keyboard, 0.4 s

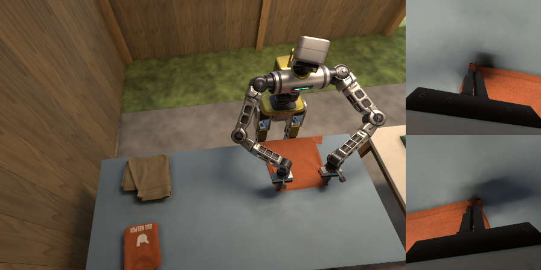R 366 1405 471, 2 97 -24, -100 0 -8, 4. L 641 1404 499, 2 97 -24, -100 0 -8, 4. Base. Camera 1426, -6 85 52, 100 6 0

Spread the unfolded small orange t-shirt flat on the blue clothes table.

R> d3 r6 s22 z2 L> d1 r5 s22 z2
